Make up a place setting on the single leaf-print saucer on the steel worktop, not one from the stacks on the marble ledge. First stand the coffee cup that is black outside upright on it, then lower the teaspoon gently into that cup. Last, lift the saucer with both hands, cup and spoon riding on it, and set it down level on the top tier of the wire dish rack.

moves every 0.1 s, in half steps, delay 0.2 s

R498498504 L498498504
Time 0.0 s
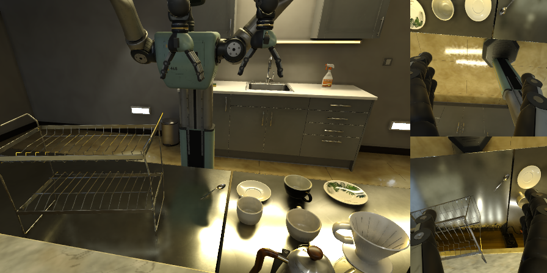C525 R475536466500600501598500481126t500425645i523574647m500574647r477574647e410453506 L551533473500600501402500518126t500576645i523426647m500426647r477426647e589453539

hold
L502500500498498502500
L510504498496494502500
L518506494496492504500
L524510491496488508500
L530516487494484510500
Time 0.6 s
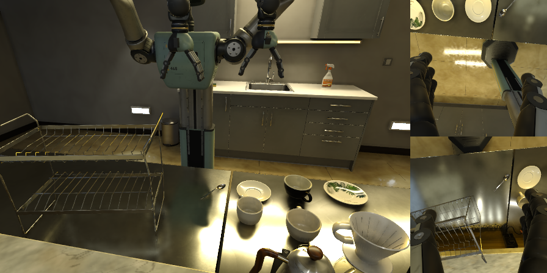C525 R475536466500600501598500481126t500425645i523574647m500574647r477574647e410453506 L552534472499600499401499515126t500576645i523426647m500426647r477426647e592455540

L536522485492482510500
L540530485492480512500
L540538485494480512500
L540548485494478512500
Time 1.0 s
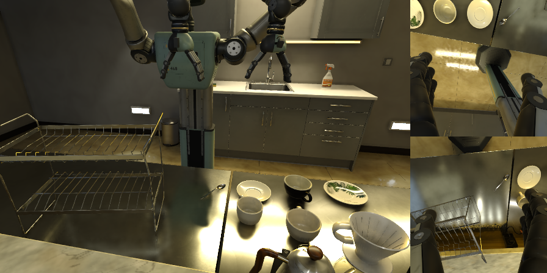C525 R475536466500600501598500481126t500425645i523574647m500574647r477574647e410453506 L561540468489599494401489502126t500576645i523426647m500426647r477426647e601465542

L538558483496478514500
L532568483498478514500e544578493
L524578483500480512500e544586485
L514588484500482512500e537590479
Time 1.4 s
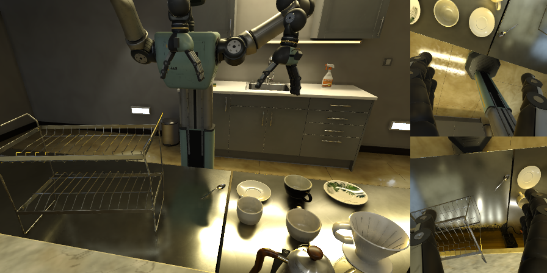C525 R475536466500600501598500481126t500425645i523574647m500574647r477574647e410453506 L568551464481598489403480488126t500576645i523426647m500426647r477426647e610479542

L502594484504484510500e531588469
L490598486506488506500e523586457
L480600488506490504500e515586454
L470600489508494502500e509582446
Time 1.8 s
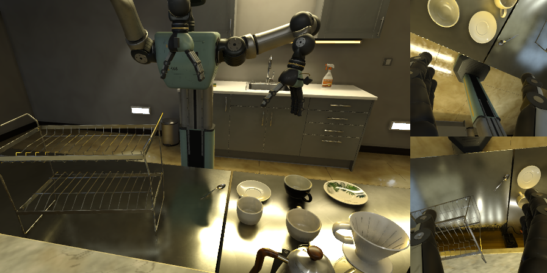C525 R475536466500600501598500481126t500425645i523574647m500574647r477574647e410453506 L570571460473596489407471475126t500576645i523426647m500426647r477426647e617498536

L462596491508498498500e500576438
L456592493508502496500e494570434
L454582493506506492500
L456576495504508490500
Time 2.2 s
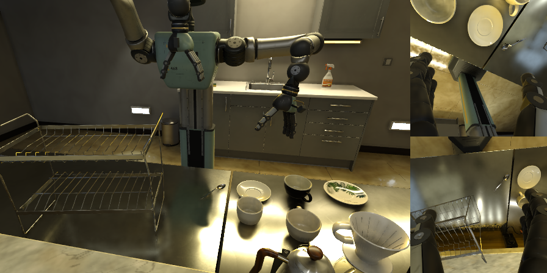C525 R475536466500600501598500481126t500425645i523574647m500574647r477574647e409453506 L563593457473596494408473471126t500576645i523426647m500426647r477426647e617515523

Re508500498 L458570497504508488500e478542435
L460562497504510486500e474532433
L464552493502512484500e470524431
L470548497500512484500e470518439
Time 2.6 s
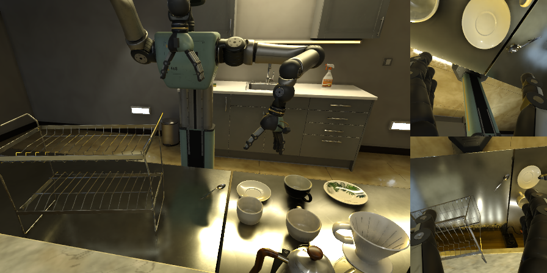C525 R475536466500600501598500481126t500425645i523574647m500574647r477574647e410453506 L555609456480598500405480475126t500576645i523426647m500426647r477426647e613524510

L478536497498512484500e475514453
L484528496498510486500e475510457
L488522498498508486500e477508463
L492514498498508488500e479500467
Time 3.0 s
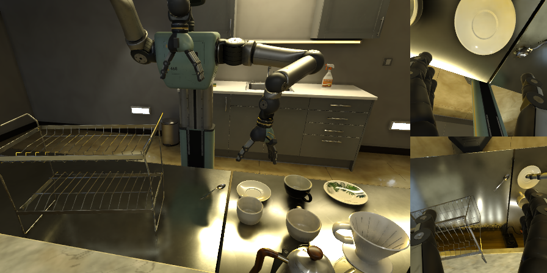C525 R475536466500600501598500481126t500425645i523574647m500574647r477574647e410453506 L549619454491600501402492485126t500576645i523426647m500426647r477426647e607528499

L494510498500506492500
L496506498498504494500
L498502502
L498498502
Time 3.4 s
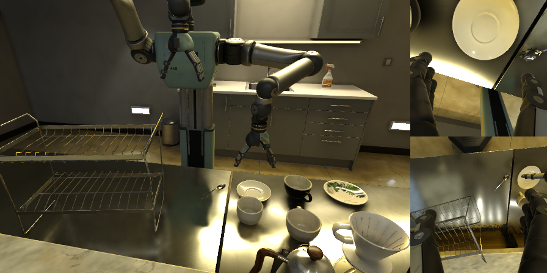C525 R475536466500600501598500481126t500425645i523574647m500574647r477574647e410453506 L548622453499600500401499490126t500576645i523426647m500426647r477426647e604528493

hold
hold
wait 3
L496496504
hold
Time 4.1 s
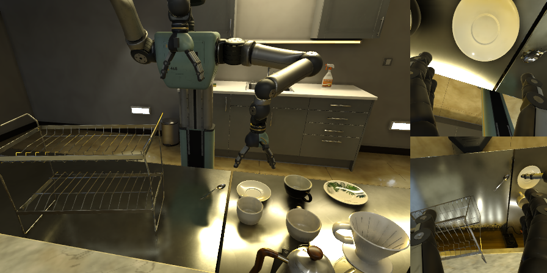C525 R475536466500600501598500481126t500425645i523574647m500574647r477574647e410453506 L548623453500600500400500490126t500576645i523426647m500426647r477426647e604528493

hold
hold
L498518506t500497500i500503500m500503500r500503500
L498542508t500494500i500506500m500506500r500506500
L500558508t500491500i500509500m500509500r500509500
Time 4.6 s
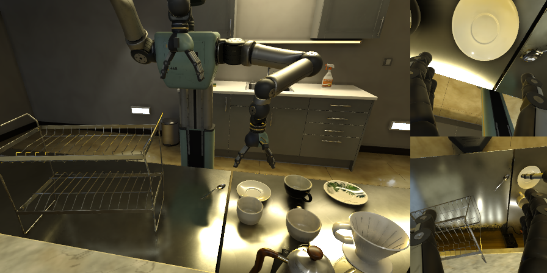C525 R475536466500600501598500481126t500425645i523574647m500574647r477574647e410453506 L548623453500600500400500490126t500576645i523426647m500426647r477426647e604529493

L500564508i500499500m500499500r500499500
L500562510t500494502i500502501m500502501r500502501
L498550508500502500500t500503500i500501500m500501500r500501500
L498536506t500500499i500504500m500504500r500504500
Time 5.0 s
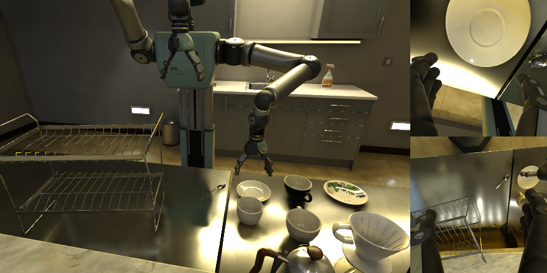C525 R475536466500600501598500481126t500425645i523574647m500574647r477574647e410453506 L548636455500600500400500490118t500567645i523431647m500431647r477431647e602534492

L498526502t500498499i500503499m500503499r500503499
L498520498i500503499m500503499r500503499
L498514494t500498500i500499500m500499500r500499500
L496506488t500491502i500505501m500505501r500505501
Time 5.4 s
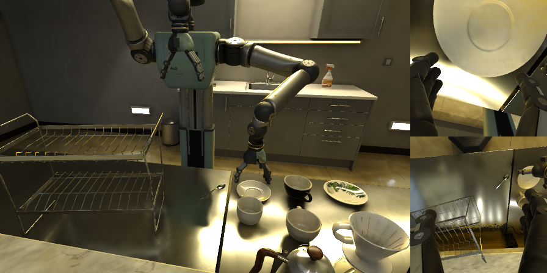C525 R475536466500600501598500481126t500425645i523574647m500574647r477574647e410453506 L548644455500600501400500491112t500566645i523436647m500436647r477436647e601537491

L496500484t500501500i500502500m500502500r500502500
L498496482t500501500i500501500m500501500r500501500
L498498482t500494500i500503500m500503500r500503500
L496498482t500494500i500502500m500502500r500502500
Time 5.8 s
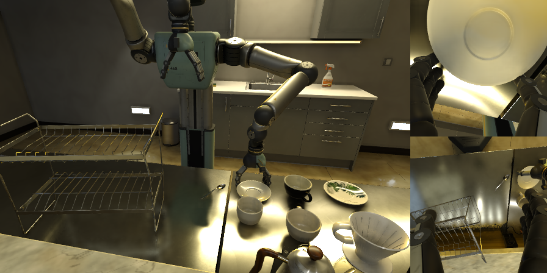C525 R475536466500600501598500481126t500425645i523574647m500574647r477574647e410453506 L548646452500600501400500491106t500563646i523439647m500439647r477439647e599537489

L496498484
L498496482i500503500m500501500r500501500
L498496482t500500499i500502500e488496484
L498498484t500501500
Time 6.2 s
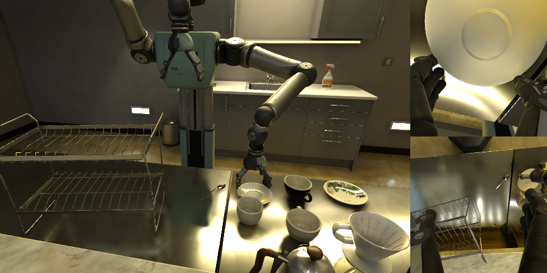C525 R475536466500600501598500481126t500425645i523574647m500574647r477574647e410453506 L547646447500600500400500491101t500559646i523439647m500440647r477440647e597538487

L496498486
L498498492t500501500
hold
hold
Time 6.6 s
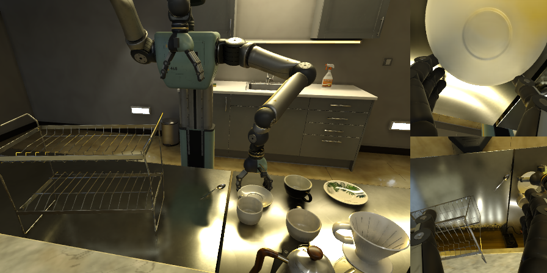C525 R475536466500600501598500481126t500425645i523574647m500574647r477574647e410453506 L547646443500600500400500491101t500560646i523440647m500441647r477441647e596537485

L500486508500498500500
L500472512t500503500i500498500m500497500r500497500
L498450512498498498500t500507500i500493500m500493500r500493500
L500432508t500508500i500491500m500491500r500491500
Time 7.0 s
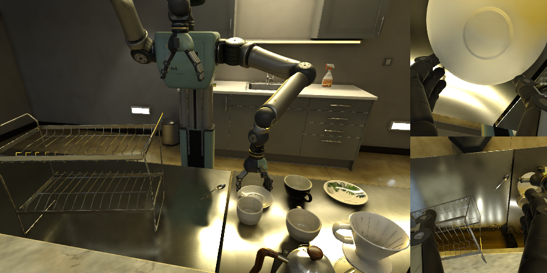C525 R475536466500600501598500481126t500425645i523574647m500574647r477574647e410453506 L547643444500600500400500490103t500561646i523440647m500440647r477440647e597536486

L510416502t500508500i500493500m500493500r500493500
L524414497502496500500
L550432489502492500500i500499500
L576452482500488500500
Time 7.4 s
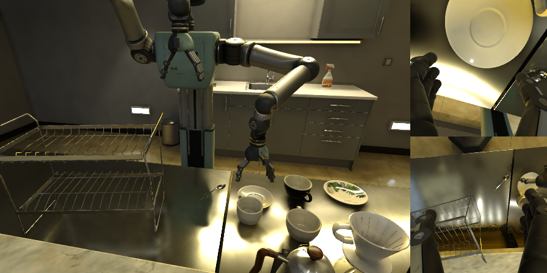C525 R475536466500600501598500481126t500425645i523574647m500574647r477574647e410453506 L549629445500600499401500489120t500569645i523431647m500431647r477431647e601530490

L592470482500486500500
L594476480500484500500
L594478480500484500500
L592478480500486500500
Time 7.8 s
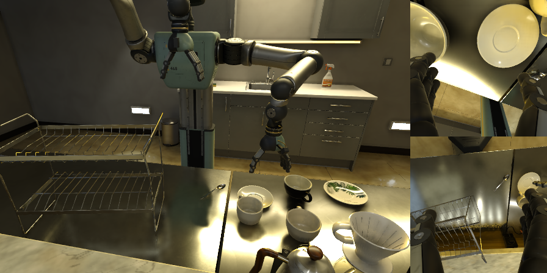C525 R475536466500600501598500481126t500425645i523574647m500574647r477574647e410453506 L566620441500600500402500480122t500571645i523431647m500431647r477431647e607526498

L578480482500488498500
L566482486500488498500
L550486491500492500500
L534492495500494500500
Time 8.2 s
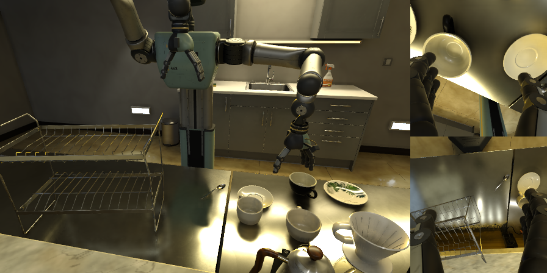C525 R475536466500600501598500481126t500425645i523574647m500574647r477574647e409453506 L585616436500600500405500470123t500571645i523431647m500431647r477431647e609524502

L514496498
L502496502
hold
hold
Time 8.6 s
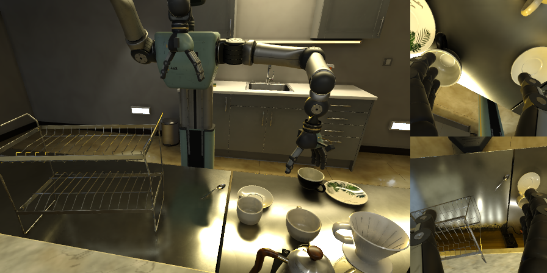C525 R475536466500600501598500481126t500425645i523574647m500574647r477574647e409453506 L591615434500600500406500466123t500571645i523431647m500431647r477431647e609524502

L512502516500498498500t500501500i500498500m500499500r500499500
L529508529500494498500
L547514545498490500500i500499500
L555516553498488500500
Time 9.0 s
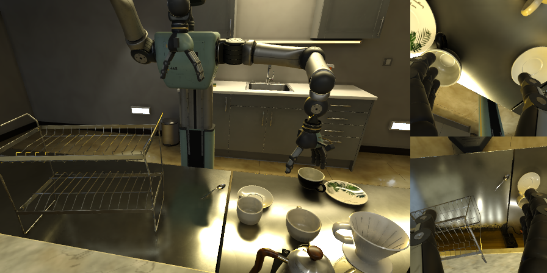C525 R475536466500600501598500481126t500425645i523574647m500574647r477574647e409453506 L593615436501600500406501465124t500572645i523430647m500430647r477430647e611523505

L559524559500488500500
L553530555500488500500
L537540537500492500500
R496500500 L518548520500496500500
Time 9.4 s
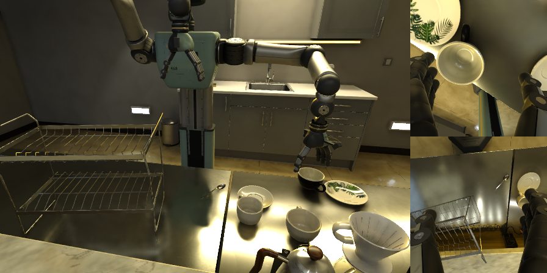C525 R475536466500600501598500481126t500425645i523574647m500574647r477574647e409453506 L605620447500600500410500457125t500572645i523429647m500430647r477430647e615522516

L508550510
L502546504
L500538502
L498526504
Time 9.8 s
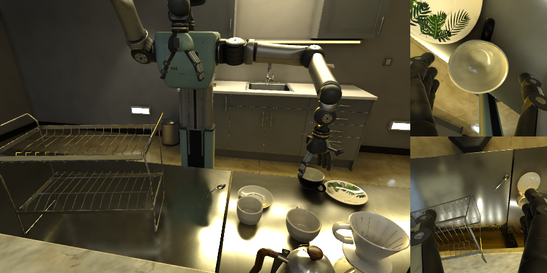C525 R475536466500600501598500481126t500425645i523574647m500574647r477574647e409453506 L609632451500600500411500454125t500572645i523429647m500430647r477430647e615524515

L498512504
hold
hold
hold
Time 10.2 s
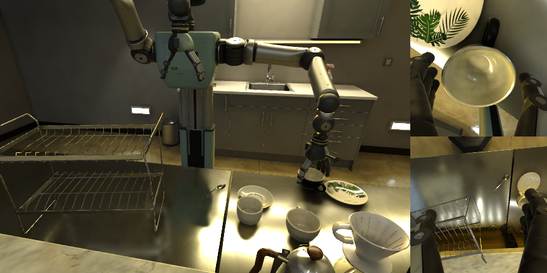C525 R475536466500600501598500481126t500425645i523574647m500574647r477574647e409453506 L609636451500600500411500454125t500572645i523429647m500430647r477430647e614525514

L496498504t500497500i500503500m500503500r500503500
L496498506t500493500i500507500m500506500r500506500
Lt500491500i500510500m500509500r500509500
Lt500490499i500510499m500510499r500510499
Lt500492499i500510499m500510499r500510499
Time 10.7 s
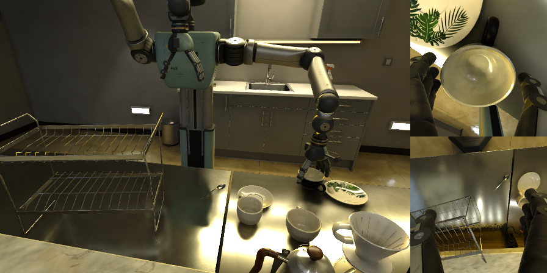C525 R475536466500600501598500481126t500425645i523574647m500574647r477574647e410453506 L609636451500600500411500454115t500568646i523435647m500434647r477434647e615525514

Lt500493500i500510500m500510500r500510500
Lt500494500i500506500m500510500r500510500
Lt500494499i500506500m500500501r500505500
L496496502t500505500i500506500m500499500r500499500
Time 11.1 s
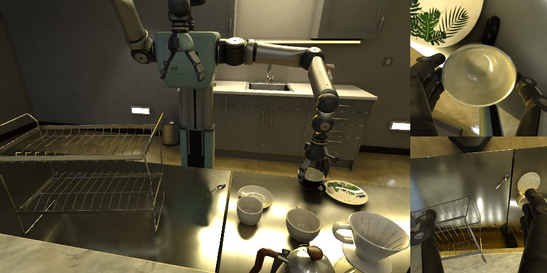C525 R475536466500600501598500481126t500425645i523574647m500574647r477574647e410453506 L609636452500600500411500454095t500558645i523447646m500445646r477447647e615525514

Lt500500501i500502500m500503500r500502500
Lt500494501i500503500m500508500r500506500
Lt500486501i500505500m500509500r500508500
L498498502t500486501i500505501
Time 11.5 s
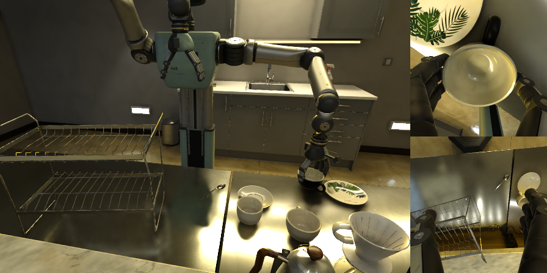C525 R475536466500600501598500481126t500425645i523574647m500574647r477574647e410453506 L609636452500600500411500454097t500560645i523451646m500446647r477448646e615525514

L498494502t500484500i500508500m500512500r500511500
L498478502
L500460502i500508500m500513500
L504442500t500486501
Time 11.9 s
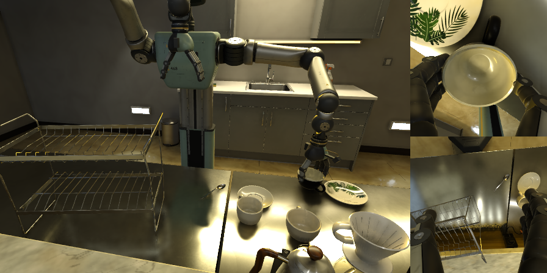C525 R475536466500600501598500481126t500425645i523574647m500574647r477574647e409453506 L609636452500600500411500454093t500557645i523453647m500446646r477449646e615524515

L514432496500498500500
L538446483500496500500
L557472473500496500500
L569488466500496500500
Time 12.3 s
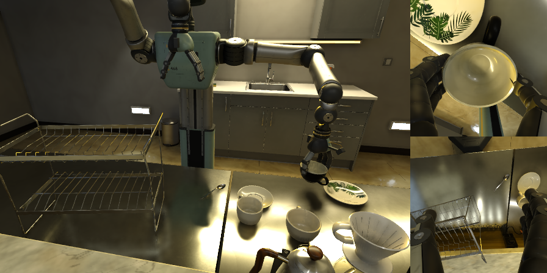C525 R475536466500600501598500481126t500425645i523574647m500574647r477574647e409453506 L611624450500600500411500453093t500558645i523453647m500447646r477449646e616522517

L571492462500496500500
L571494464500496500500e479508443
L567498468
L555506473498496498500
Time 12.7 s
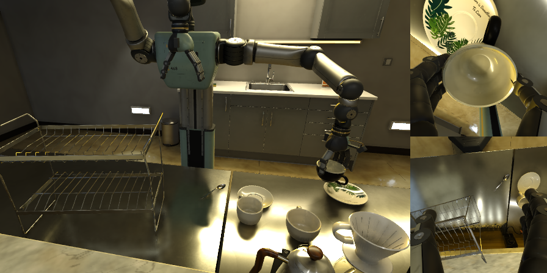C525 R475536466500600501598500481126t500425645i523574647m500574647r477574647e409453506 L627622442499600500413500451093t500558645i523453647m500447646r477449646e612524508

L536522485
L520528496
L504524502
L498510504
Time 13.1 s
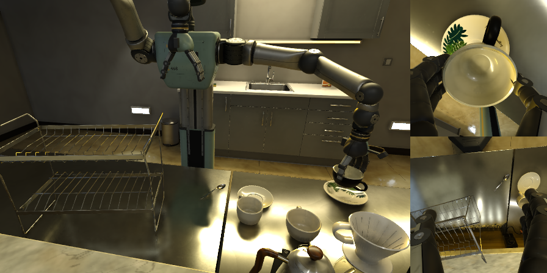C525 R475536466500600501598500481126t500425645i523574647m500574647r477574647e409453506 L638627436500600500414500449093t500558645i523453647m500447646r477449646e607527498

hold
hold
hold
hold
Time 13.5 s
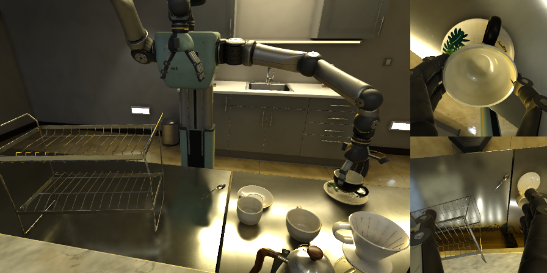C525 R475536466500600501598500481126t500425645i523574647m500574647r477574647e409453506 L639628436500600500414500449093t500558645i523453647m500447646r477449646e607528498

hold
L498500502
L498504502
L498506504
L498506504
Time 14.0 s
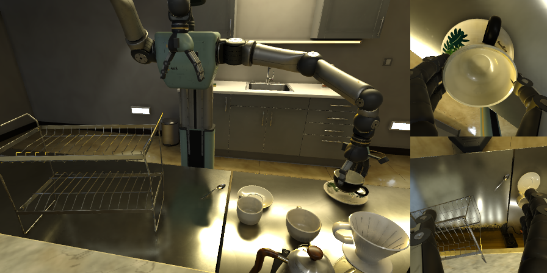C525 R475536466500600501598500481126t500425645i523574647m500574647r477574647e409453506 L639629436500600500414500449093t500558645i523453647m500447646r477449646e606529497

L500506504
L500506504
L498506502
L498506502
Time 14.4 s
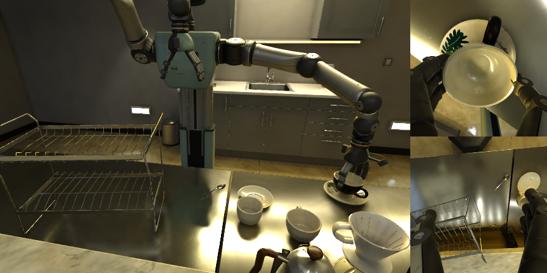C525 R475536466500600501598500481126t500425645i523574647m500574647r477574647e409453506 L639631436500600500414500449093t500558645i523453647m500447646r477449646e606530496

L498506504
L498506504
L496506504
L496506504
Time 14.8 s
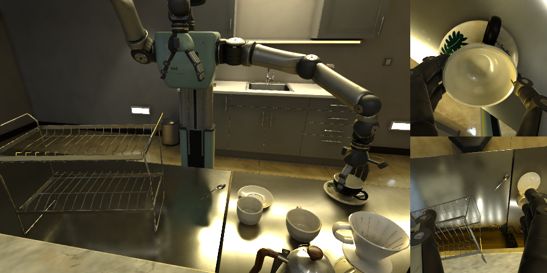C525 R475536466500600501598500481126t500425645i523574647m500574647r477574647e409453506 L639634436500600500414500449093t500558645i523453647m500447646r477449646e605531495

L498506504
L496494504
L498494504
hold
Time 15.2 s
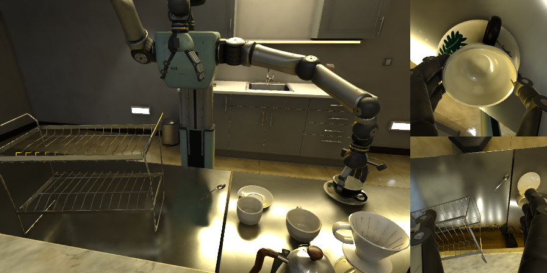C525 R475536466500600501598500481126t500425645i523574647m500574647r477574647e409453506 L639635436500600500414500449093t500558645i523453647m500447646r477450646e604532495

L498496502
hold
hold
hold
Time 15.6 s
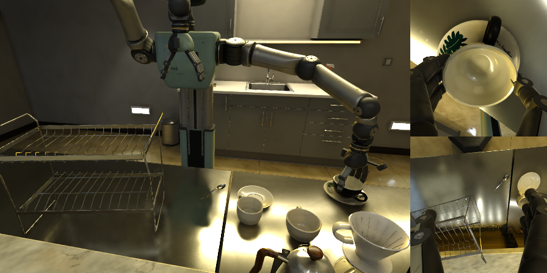C525 R475536466500600501598500481126t500425645i523574647m500574647r477574647e409453506 L639635436500600500414500449093t500558645i523453647m500447646r477450646e604532495

L492496506
L486498508
L476498513500502500500
L464498515500504500500
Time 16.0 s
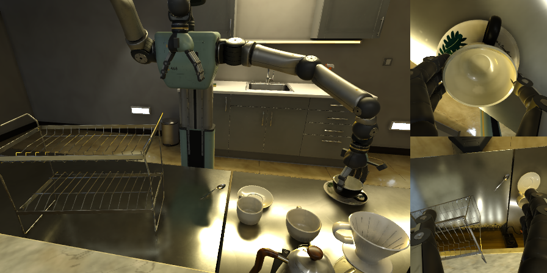C525 R475536466500600501598500481126t500425645i523574647m500574647r477574647e409453506 L639635436500600500414500449093t500558645i523453647m500447646r477450646e605531496

L454498519500504500500
L447498521500506500500
L441498523500506500500
L437498524500506502500
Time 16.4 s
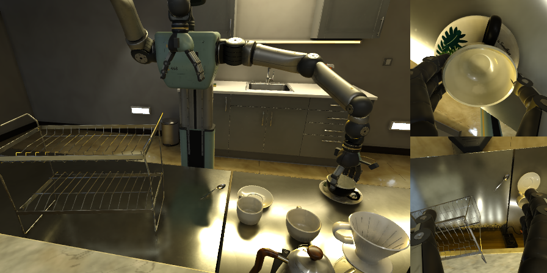C525 R475536466500600501598500481126t500425645i523574647m500574647r477574647e409453506 L631635439501600500413501451093t500558645i523453647m500447646r477450646e610529503

L437498526500508502500
L437498526500508500500
L437498526500506500500
L437500526500506502500
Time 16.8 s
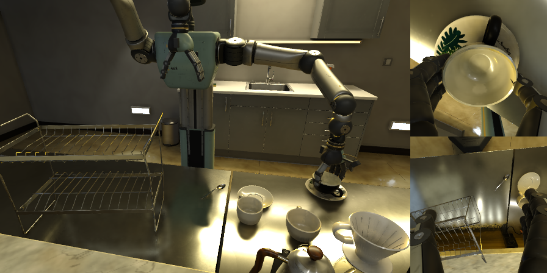C525 R475536466500600501598500481126t500425645i523574647m500574647r477574647e409453506 L618635444501600500410500456093t500558645i523453647m500447646r477450646e613526509

L437500526500508502500
L437498526500508500500
L437500526500506500500
L437500526500506502500
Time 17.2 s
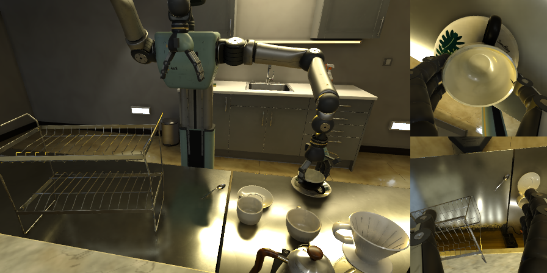C525 R475536466500600501598500481126t500425645i523574647m500574647r477574647e409453506 L604635449501600500408501461093t500558645i523453647m500447646r477450646e614525513

L437500526500506502500
L437500526500508500500
L443500523500506500500
L448498519500506502500
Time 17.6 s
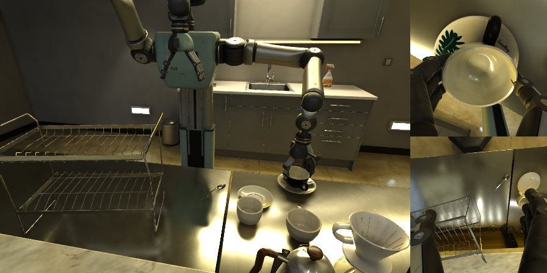C525 R475536466500600501598500481126t500425645i523574647m500574647r477574647e410453506 L591636454501600499406501465093t500558645i523453647m500447646r477450646e614525513

L460498515
L470500513500504500500
L478500511
L484498508
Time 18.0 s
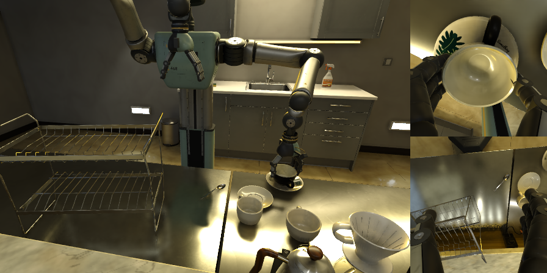C525 R475536466500600501598500481126t500425645i523574647m500574647r477574647e410453506 L581635458500600500405500469093t500558645i523453647m500447646r477450646e614526512

hold
hold
hold
L494500502
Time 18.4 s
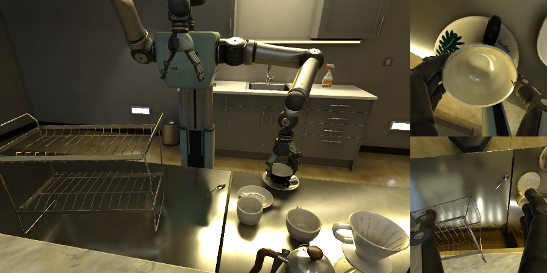C525 R475536466500600501598500481126t500425645i523574647m500574647r477574647e410453506 L579635459501600500405501470093t500558645i523453647m500447646r477450646e614526512

L488498506500502502500
L478498511
L470498513500504500500
L460498517500504500500
L452498519500504502500
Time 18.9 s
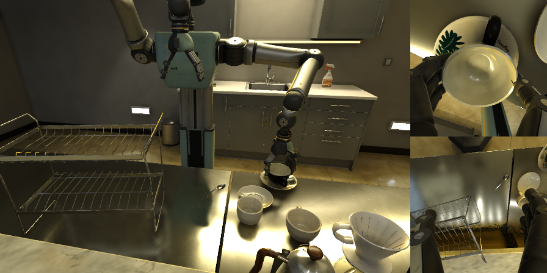C525 R475536466500600501598500481126t500425645i523574647m500574647r477574647e410453506 L575635460500600500404500472093t500558645i523453647m500447646r477450646e613527511

L449498521500506502500
L449498521500506500500
L449498521500506500500
L448498519500506502500
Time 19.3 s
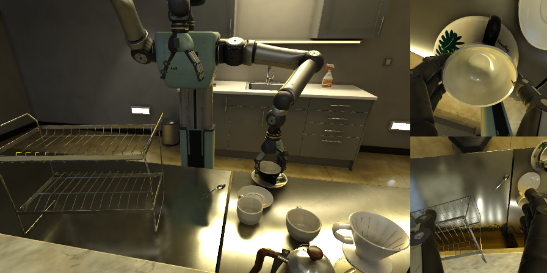C525 R475536466500600501598500481126t500425645i523574647m500574647r477574647e410453506 L565635464500600500403500475093t500558645i523453647m500447646r477450646e612528508

L448498517500506502500
L446498515500506500500
L444498515500506500500
L444500513500506502500
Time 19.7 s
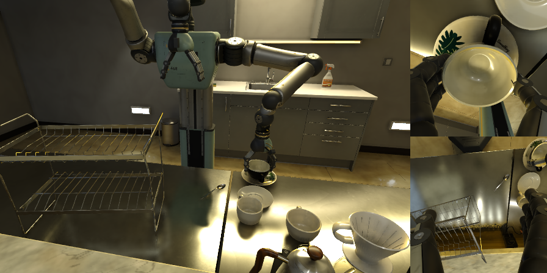C525 R475536466500600501598500481126t500425645i523574647m500574647r477574647e410453506 L554635468500600500402500480093t500558645i523453647m500447646r477450646e609532503

L446500511500506502500
L444498511500506502500
L446498509500506500500
L446498509500504500500
